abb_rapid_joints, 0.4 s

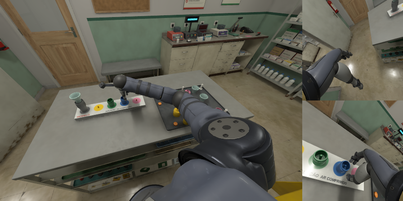R joints 54 37 -52 90 24 -91 71, 641 -272 93, 2 -1 -100, 83 -56 3, 40, tips 14 18 124, 25 72 126, 7 73 126, -10 43 57, -22 41 51. L joints -29 67 71 119 84 -97 7, 350 506 295, 0 0 -100, -100 0 0, 96, tips 15 12 123, 21 -106 124, 4 -106 125, -13 -107 122, -28 -104 102. Torso joints 737. Base. Head -41 45. Camera 113 -52 591, 54 -46 -70, -65 -76 0
T_ROB_R: MoveAbsJ [54.1,36.7,-52.2,90.3,24.3,-91.0,70.5], vmax, fine, tool0;
T_ROB_R: g_MoveTo 39.7;
T_ROB_R: Set_thumb [14.0,17.7,124.2];
T_ROB_R: Set_index [24.9,72.0,125.5];
T_ROB_R: Set_middle [7.0,72.7,126.1];
T_ROB_R: Set_ring [-9.7,42.6,56.6];
T_ROB_R: Set_little [-21.9,41.3,50.7];
T_ROB_L: MoveAbsJ [-29.2,66.9,71.2,118.6,83.5,-97.2,6.6], vmax, fine, tool0;
T_ROB_L: g_MoveTo 96.0;
T_ROB_L: Set_thumb [15.0,12.0,123.1];
T_ROB_L: Set_index [21.1,-105.7,124.2];
T_ROB_L: Set_middle [4.0,-106.2,125.3];
T_ROB_L: Set_ring [-12.6,-106.9,121.5];
T_ROB_L: Set_little [-28.2,-104.4,102.2];
Set_torso [736.7];
Set_base [0.0,0.0,0.0];
Set_head [-40.6,44.7];

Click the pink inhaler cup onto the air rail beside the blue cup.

T_ROB_R: MoveAbsJ [45.6,53.9,-46.9,107.5,32.0,-88.4,68.7], vmax, fine, tool0;
T_ROB_R: g_MoveTo 64.6;
T_ROB_R: Set_thumb [14.7,7.4,124.6];
T_ROB_R: Set_index [24.3,86.0,125.8];
T_ROB_R: Set_middle [7.0,86.7,125.1];
T_ROB_R: Set_ring [-9.7,40.0,64.7];
T_ROB_R: Set_little [-21.5,38.7,58.2];
T_ROB_L: MoveAbsJ [-29.3,66.7,71.0,118.6,83.4,-97.0,6.4], vmax, fine, tool0;
Set_torso [738.3];
